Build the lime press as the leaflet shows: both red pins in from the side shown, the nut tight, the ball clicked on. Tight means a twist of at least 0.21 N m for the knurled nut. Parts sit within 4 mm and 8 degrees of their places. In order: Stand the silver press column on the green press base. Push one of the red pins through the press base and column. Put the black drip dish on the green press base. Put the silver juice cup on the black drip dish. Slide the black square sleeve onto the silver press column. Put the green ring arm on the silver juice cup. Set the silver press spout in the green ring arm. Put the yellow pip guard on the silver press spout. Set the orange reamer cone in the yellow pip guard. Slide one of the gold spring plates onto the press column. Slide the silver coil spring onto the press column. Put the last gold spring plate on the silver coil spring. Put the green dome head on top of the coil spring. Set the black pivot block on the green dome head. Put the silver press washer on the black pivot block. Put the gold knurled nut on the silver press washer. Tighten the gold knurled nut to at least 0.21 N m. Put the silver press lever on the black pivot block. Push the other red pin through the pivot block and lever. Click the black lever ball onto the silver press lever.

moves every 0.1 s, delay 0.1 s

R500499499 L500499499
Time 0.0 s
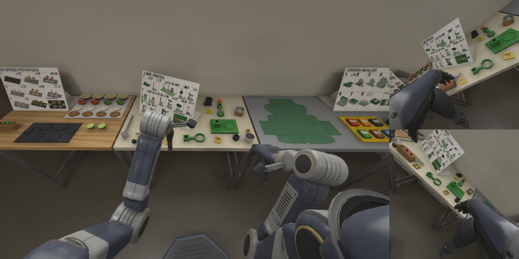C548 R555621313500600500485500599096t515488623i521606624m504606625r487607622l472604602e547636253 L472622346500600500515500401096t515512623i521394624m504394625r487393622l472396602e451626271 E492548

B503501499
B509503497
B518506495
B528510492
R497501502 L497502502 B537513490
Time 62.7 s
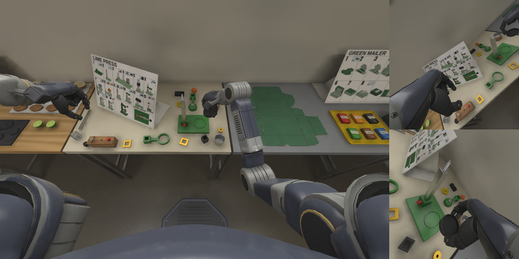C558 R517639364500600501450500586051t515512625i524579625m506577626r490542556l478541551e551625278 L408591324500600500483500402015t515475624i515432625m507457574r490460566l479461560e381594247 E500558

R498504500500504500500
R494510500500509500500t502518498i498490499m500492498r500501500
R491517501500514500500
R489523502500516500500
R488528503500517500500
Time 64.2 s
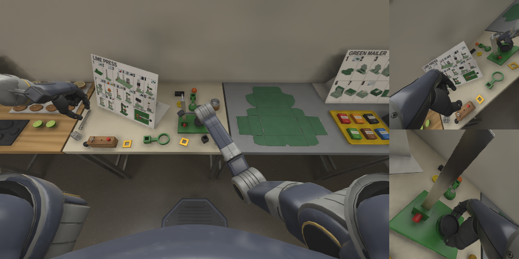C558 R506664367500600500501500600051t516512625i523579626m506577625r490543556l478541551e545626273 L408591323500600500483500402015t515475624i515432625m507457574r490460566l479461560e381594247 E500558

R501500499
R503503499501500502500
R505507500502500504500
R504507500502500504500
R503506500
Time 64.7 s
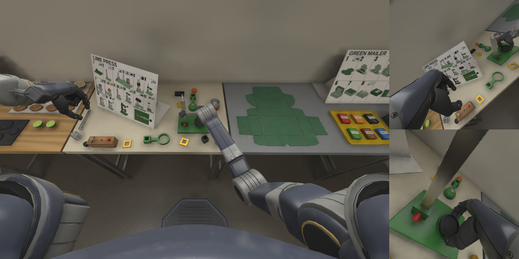C558 R507665367497600501501499600051t515512625i523579626m506577625r490543556l478541551e545627271 L408592323500600500483500402015t515475624i515432625m507457574r490460566l479461560e381594247 E500558

hold
Ri500493499m501495499
R501505499t500518497i500496499m500493498
hold
R501504499t500513498i500497500m500495499
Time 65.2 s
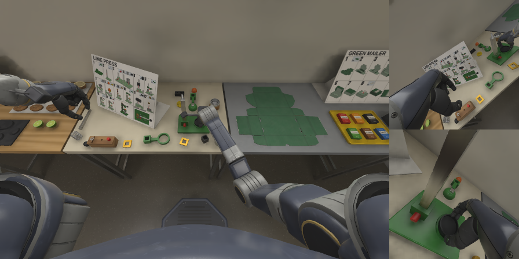C558 R507666368495600503501497600047t515513625i523574625m506576625r490543556l478541551e546627271 L408592324500600500483500402015t515475624i515432625m507457574r490460566l479461560e381594248 E500558

R501502499t500505500i500499500m500498500
R501501499t500499500i500501500m500501500
R501501499t500498500i500502500m500502500
Rt500497500i500504500m500504500
Rt500496500i500506500m500505500
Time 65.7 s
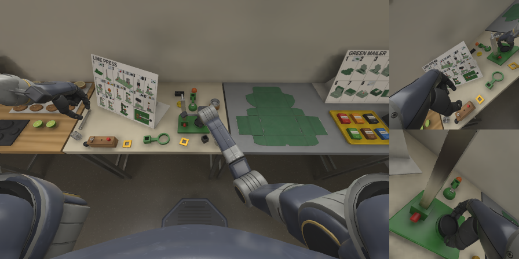C558 R507666368495600503501497600049t515511624i523574625m506577625r490543556l478541551e546627271 L408592324500600500483500402015t515475624i515432625m507457574r490460566l479461560e381594247 E500558

Rt501490500i500517500m500513500r500498503l500499501
Rt500499500i501511501m500504500r500497504l501497503
Rt500497500i501512500m500507500r500498506l501498505
Ri501503500r500499505
Ri500501500r500499503l500500502
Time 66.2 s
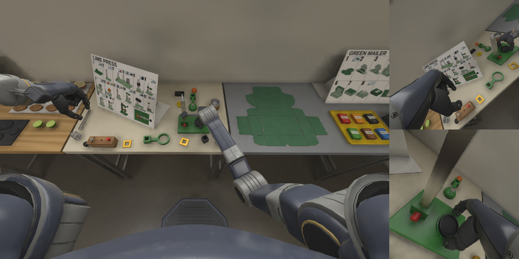C558 R507667367496600502501498600067t515506625i524590625m506586625r490540560l479539554e546627271 L408591324500600500483500402015t515475624i515432625m507457574r490460566l479461560e381594247 E500558

Ri500498500r500500502l500500502
Rr500500502
Rr500500502
Rr500500502l501500502
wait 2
R501499499l500500501 Lt500503500i500495501m499500503
Lt499514502i500484502m499497519
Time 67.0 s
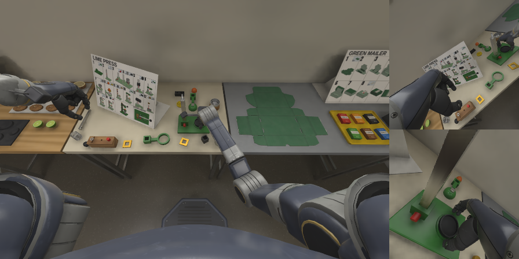C558 R507666367496600502501498600071t515504624i524590625m506590625r490540566l479539559e546627271 L408591324500600500483500402015t515475624i515432625m507457574r490460566l479461560e381594247 E500558

Lt500527501i503476501m498478541
Lt500531499i507471499m499454546
Lt501524497i506481498m500447530
Lt500513497i506488498m502462511
Li503495498m502478500
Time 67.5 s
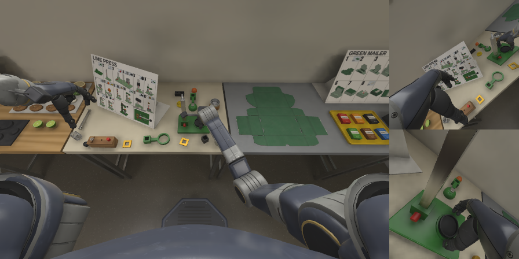C558 R507666367496600502501498600071t515504624i524590625m506590625r490540566l479539560e546627271 L408592324500600500483500402091t515509624i521398625m505409626r490460566l479461560e381594247 E500558

Lm501490499
R501498499 L502500499t500498501i500503501m500502499
R501489499 L511506500500502500500t500489501i500509500m500511500
R502478499 L523513501500505500500i500509500m500512500
R505471501501500500500 L535519502501508500500t500487501i500509499m500512500
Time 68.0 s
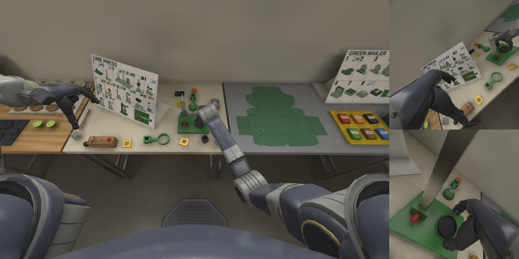C558 R507663367496600502501498600071t515504624i524590625m506590625r490540566l479539560e546627271 L411594324500600500480500402088t515507624i523404626m506403625r490460566l479461560e382595248 E500558

R508471506503500501500 L543523503501510500500i500502499m500505500
R515478517509500502500 L547524503501510500500i500504500m500504500e512515510
R524487527514501503500 L547525504501509501500t500498498e511513511
R529491531516501504500 L547524504500508500500t500502500i500505500m500504500e512513513
R531491531518500505500 L548523504500508500500t500501500i500501500m500501500
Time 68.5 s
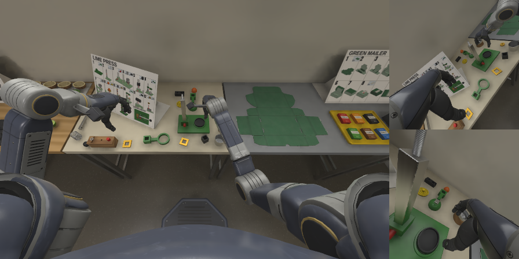C558 R515652377492598517502483598071t515504624i524590625m506590625r490540566l479539560e547627272 L434607326500600501464501407069t515495625i523411626m506412625r490460566l479461560e388603252 E500558

R532491528518500504500 L548523504501508500500t500496500i500501500m500502500
R533490525518500504500 L548523504501507500500t500487499i500504500m500505499r500499498l500500498
R535487522518500505500 L547522504501507500500t500499500i501500500m500499500r500500501l501500500
R536485518518501506500 L547522504501507500500t500503500r500500501e515507521
R537482512517500507500 L548522504500506500500i500497500l500500501e515505523
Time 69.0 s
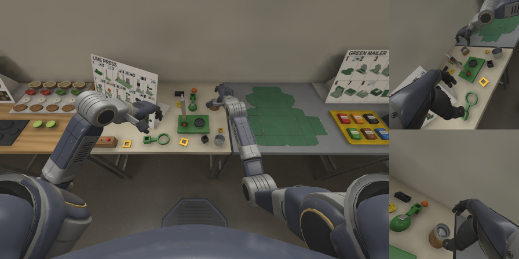C558 R532645393484586548505452587071t515504624i524590625m506590625r490540566l479539560e552628270 L460620329500600501451501413061t515490625i524414625m506415625r490460566l479461559e396610262 E500558

R538480506516500507500 L547521504500506500500e518505523
R538479498514500508500 L543519503500505500500e518506520
R533479491511499508500 L538517503500505499500e517504518
R532478486510499507500 L537516503501505499500e517503518
R532476479508498507500e529499480 L541519503501505500500e521503520
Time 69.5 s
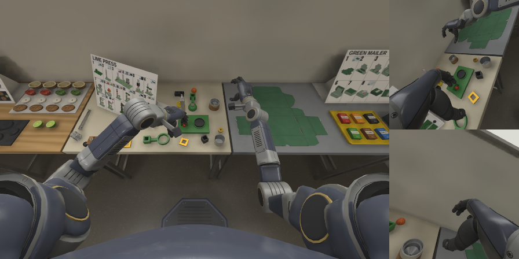C558 R550634394474568568512432573071t515504624i524590625m506590625r490540566l479539560e563628264 L483631332500600501442500418067t515494625i523412625m506412625r490460566l479461560e405612274 E500558

R532474472506497507500 L545521504500505500500e525502522
R530472467504497505500 L547521505500504500500e527500523
R527472464502497503500 L547521505500504499500e529499522
R524473461499498501500 L547521505501505499500e530499521
R522474459497498500500 L546521505501504499500e531497520
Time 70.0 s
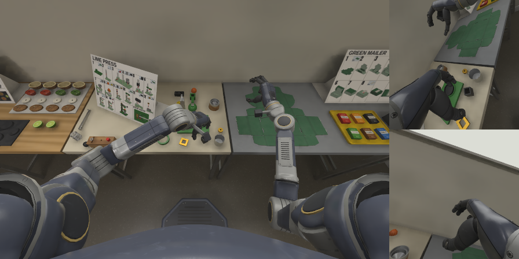C558 R567620378465560573516427567071t515504624i524590625m506590625r490540566l479539560e569630252 L508642335499600500435500424067t515494625i523412625m506412625r490460566l479461560e419613286 E500558

R521475458495498497500 L545521505500504499500
R520475458492498494500 L542520505500504499500
R518476458489498492500 L533516504
R516477458487498491500 L522510502501501499500
R514479462485498490500 L510504501
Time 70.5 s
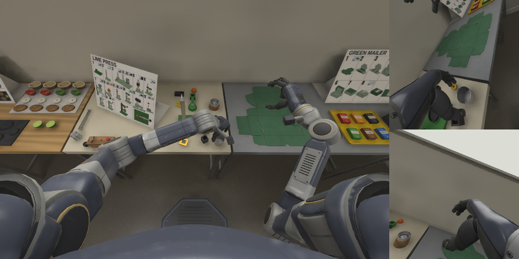C558 R577607356470571563507435576071t515504624i524590625m506590625r490540566l479539560e565631246 L530653337499600500430499428067t515494625i523412625m506412625r490460566l479461560e435611295 E500558

R512482466484499489500
R510484470484498490500
R508485474484498491500e544482508
R508487477484498491500
R507488478484497491500
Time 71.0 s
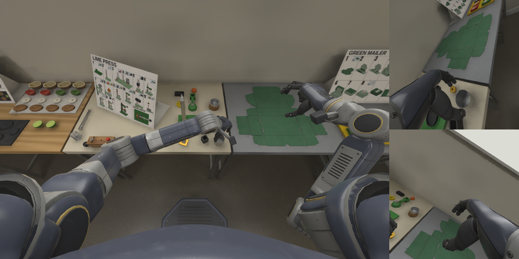C558 R584599339483590540494459591071t515504624i524590625m506590625r490540566l479539560e582625249 L531654338500600500430500429067t515494625i523412625m506412625r490460566l479461560e438611296 E500558

R505488480484497492500
R504489482484497492500
R504490484484497493500
R504491485485497494500e531468508
R503493488488498495500e526471503
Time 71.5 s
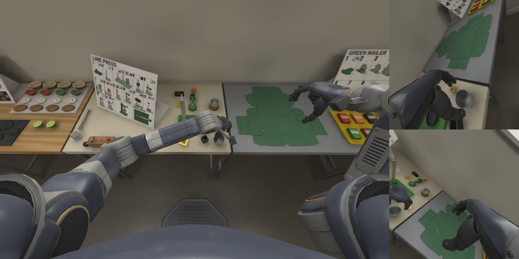C558 R587594328496599510484489598071t515504624i524590625m506590625r490540566l479539560e602611255 L531654338500600500430500429067t515494625i523412625m506412625r490460566l479461560e437611296 E500558

R502496491492499496500e517479501
R500497495496499498500
hold
hold
hold
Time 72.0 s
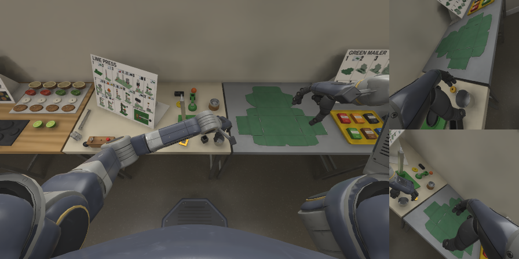C558 R588592325500600500482500598071t515504624i524590625m506590625r490540566l479539560e610602256 L531654338500600500430500429067t515494625i523412625m506412625r490460566l479461560e437611296 E500558

hold
hold
R498500499 L498499499
R497500499
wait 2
R499499498
hold
L499507499500501500500
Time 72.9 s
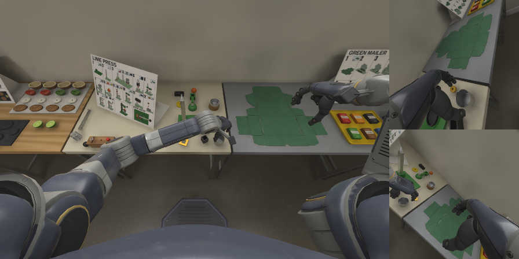C558 R588592325500600500482500598071t515504624i524590625m506590625r490540566l479539560e610602256 L531654338500600500430500429067t515494625i523412625m506412625r490460566l479461560e437611296 E500558

L498518499
L498521499
L498516499500500500500e500501498
L499513499
L499512500
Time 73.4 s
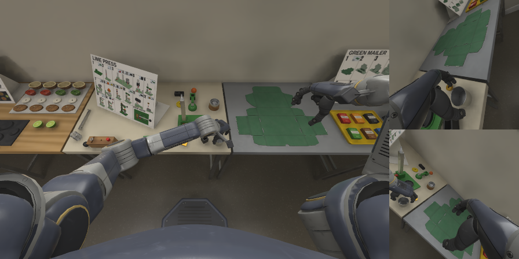C558 R588592325500600500482500598071t515504624i524590625m506590625r490540566l479539560e610602256 L531662338500600500429500429067t515494625i523412625m506412625r490460566l479461560e437613294 E500558

L499509498
hold
hold
Li500501500m500502500
Lt500497500i500505500m500505500
hold
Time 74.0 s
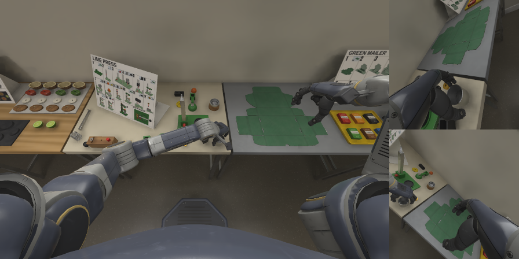C558 R588593325500600500482500598071t515504624i524590625m506590625r490540566l479539560e610602256 L530665338500600500429500429066t515494625i523413625m506413625r490460566l479461560e437613293 E500558

Lt500497500i500505500m500505500
Lt500497500i500505500m500505500
Lt500497500i500505500m500505500
Lt500497500i500505500m500505500
Lt500496500i500505500m500505500
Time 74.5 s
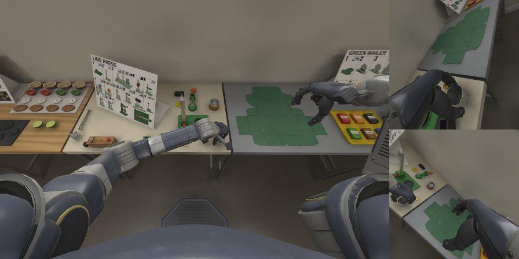C558 R588593325500600500482500598071t515504624i524590625m506590625r490540566l479539560e610602256 L530665338500600500429500429053t515490625i523421625m506421625r490460566l479461560e437613293 E500558

Lt500496500i500505500m500505500
Lt500496500i500505500m500505500
Lt500501500i500502500m500501500
Lt500495499m500502499r500500499
Lt500488498i500504499m500504498r500500497l500500497
Lt501483498i500506499m500506498l501500497
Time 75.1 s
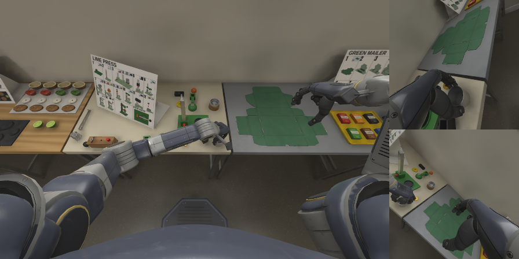C558 R588593325500600500482500598071t515504624i524590625m506590625r490540566l479539560e610602256 L530665338500600500429500429046t515487624i524426626m506426625r490460566l479461560e437613293 E500558

Lt501485498m500507498r500500497
Lt501485498i499509498m500509498r500500497l501499497
L499492499r500500497
L499483499r500500497
L496477504500499500500i499508499r500500497l500500498
L491477509500498500500
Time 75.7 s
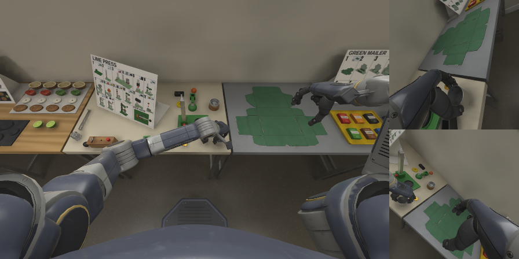C558 R588593325500600500482500598071t515504624i524590625m506590625r490540566l479539560e610602256 L530662338500600500429500429044t515486624i524427625m506427625r490460560l479460555e437613293 E500558

L482479519500495500500t501484498r500499497l500500498
L474482528500493500500
L470487533499492499500e487491506
L468493535500491500500r499499499l500499499e487492506
L467501535500491500500e490495503
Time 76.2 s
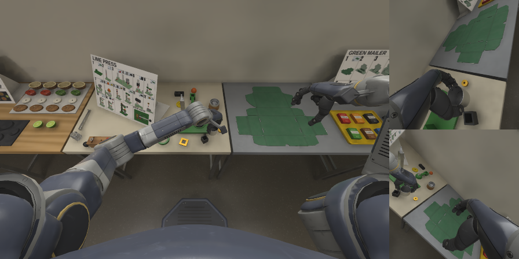C558 R588593325500600500482500598071t515504624i524590625m506590625r490540566l479539560e610602256 L520652350500600500437500423044t515486624i524427625m506427625r491459557l479460552e432609296 E500558

L469507533500491500500e493497501
L475509527501493500500r500498499l500499499e496498500
L481509519501495500500e498499500
L489506510500497500500
L496502503
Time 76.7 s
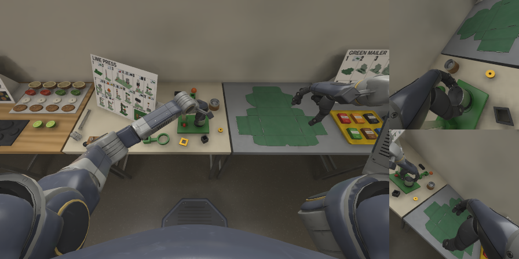C558 R588592324500600500482500598071t515504624i524590625m506590625r490540566l479539560e610602256 L506655366500600500448500414044t515486624i524427625m506427625r490457556l478458551e428607297 E500558

hold
L499499499
hold
L499501500500500499500
L499505501500500498500
L499506500
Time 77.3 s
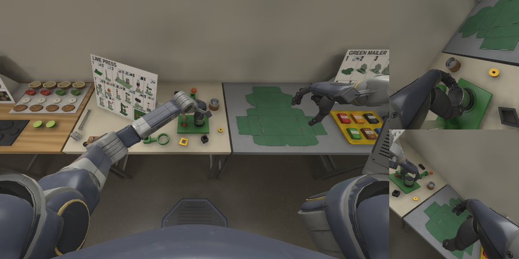C558 R588592324500600500482500598071t515504624i524590625m506590625r490540566l479539560e610602256 L505657367501600499449500414044t515486624i524427625m506427625r490457556l478458551e428607297 E500558

L499506499
L499505499
L500505499
L500503499
L499501499
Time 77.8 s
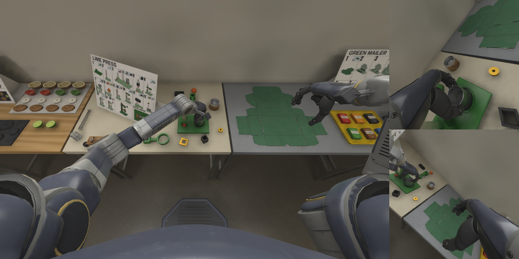C558 R588592324500600500482500598071t515504624i524590625m506590625r490540566l479539560e610602256 L505660368502600499449500414044t515486624i524427625m506427625r490457556l478458551e429608296 E500558

hold
Lt502484498
Lt502486498i499507498m500507498
Lt501494499i499503499m500503499
Lt499500500i500499500m500499500
Lt499502500i500498500m500498500
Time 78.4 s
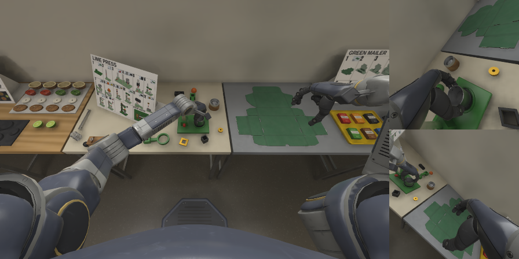C558 R588592324500600500482500598071t515504624i524590625m506590625r490540566l479539560e610602256 L505660368502600499449500414045t516487624i524426625m506426625r490457556l478458551e429609296 E500558

Lt499503500i500497500m500497500
Lt500504500i500496500m500496500
Lt500507500i500490500m500490500r500501502l500501501
Lt500503500r500502506l501502505
Lr500501504l500502504
Lt500499500r500503504l501502504
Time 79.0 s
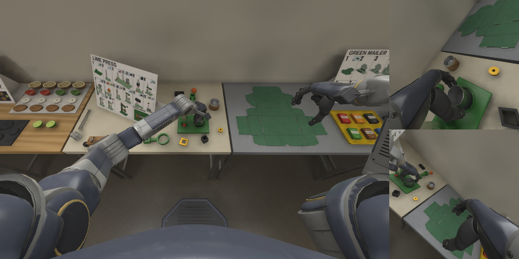C558 R588592324500600500482500598071t515504624i524590625m506590625r490540566l479539560e610602256 L505660368502600499449500414062t515494624i524416625m507416625r490458558l478459552e429609296 E500558

Lr500502504l500501504
hold
Ll500499503
Lr500500502l501500502
hold
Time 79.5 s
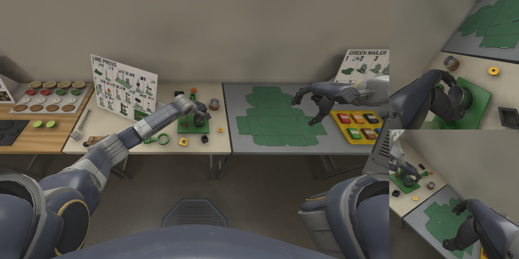C558 R588592324500600500482500598071t515504624i524590625m506590625r490540566l479539560e610602256 L505660368502600499449500414063t515493624i524415625m507415625r490461564l478461559e429609296 E500558

Lt500498500i500502500m500502500r500499502
L499491499t500494500i500506500m500505500r500499501
L499478499
L498469499500499500500t500495500i500505500m500505500
L498466498500498500500t500496500i500503500m500504500e495489508
L498460496498495499500m500502500r500500499e497486511
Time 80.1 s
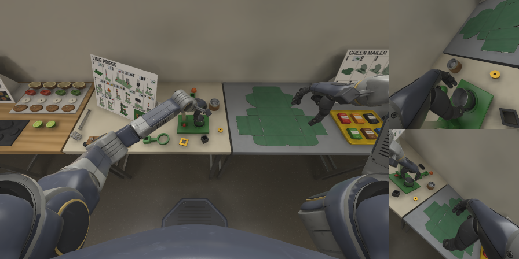C558 R588592324500600500482500598071t515504624i524590625m506590625r490540566l479539560e610602256 L505653367502600499450500414052t515487624i524421625m506420625r490460566l479461560e428607297 E500558

L497454494495490498500t499500500r499500500e500484513
L498450491494486498500t500498500i500502500m500502500r499500500e503484514
L499450487494484498500t500499500i500501500m500501500r500500501e506483515
L500455485494483498500t500496500i500501500m500502500r501500500
L500462483495483498500t500499500i500499500m500499500
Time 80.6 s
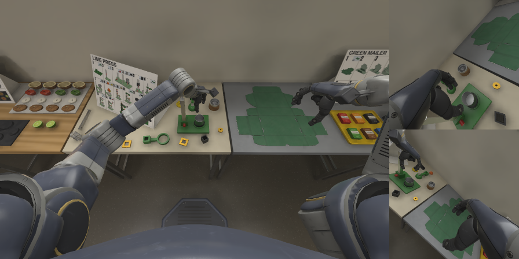C558 R588592324500600500482500598071t515504624i524590625m506590625r490540566l479539560e610602256 L504628364506600493468495405046t515484624i524423625m506423625r490460566l479461560e428599303 E500558

L501473481497482497500
L502482480498482496500t500501500m500499500
L503493480499482495500
L504502479500483495500
L504512479502484494500e503515490
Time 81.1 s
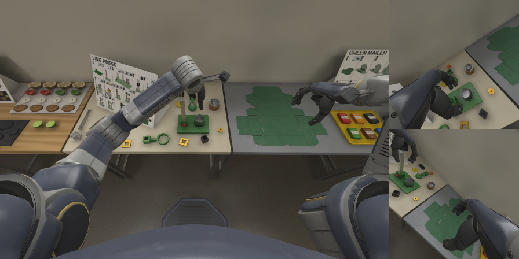C558 R588592324500600500482500598071t515504624i524590625m506590625r490540566l479539560e610602256 L506615354516598491500491400046t515483624i524422625m506422625r491460566l479461560e432598306 E500558

L503520480504484493500
L502528482505484492500
L502535483505485491500
L502540485506486490500e496531465
L502545487507487489500e494531459
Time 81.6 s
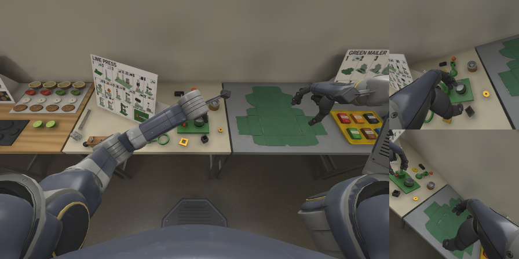C558 R588592324500600500482500598071t515504624i524590625m506590625r490540566l479539560e610602256 L509628345530595505529496405046t515483624i524422625m506422625r491460566l479461560e432611295 E500558

L501548489508488488500e494530453
L500550490508489488500e496528449
L500543492507492490500e498521455
L500533495506495492500e500514466
L499519498503497495500e501507480
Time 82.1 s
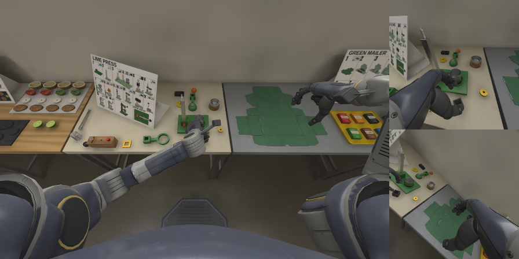C558 R588592325500600500482500598071t515504624i524590625m506590625r490540566l479539560e610602256 L510652340546585525548500412046t515483624i524422625m506422625r491460566l479461560e430626270 E500558

L499507499e501502493
Le500500499
hold
L499500499
L499507499
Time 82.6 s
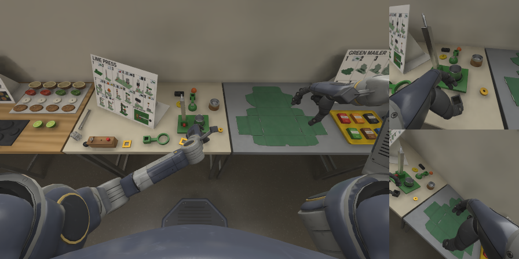C558 R588592325500600500482500598071t515504624i524590625m506590625r490540566l479539560e610602256 L511657340549582529551500414046t515483624i524422625m506422625r491460566l479461560e430628265 E500558

L499518499501500500500
L499520498501501500500e499502494
L499517498e499500498
L498513500
L499512499
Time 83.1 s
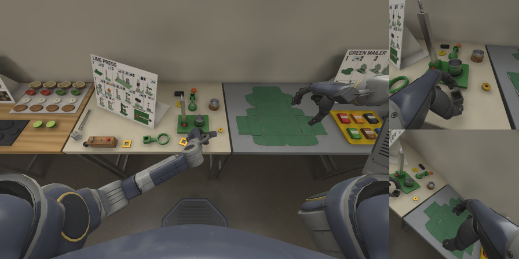C558 R588592325500600500482500598071t515504624i524590625m506590625r490540566l479539560e610602256 L511666340549582529550500413046t515483624i524422625m506422625r491460566l479461560e430628263 E500558

L499508499
L499503499
L499500499
hold
Lt500498500i500501500m500501500
Lt500495500i500505500m500505500
hold
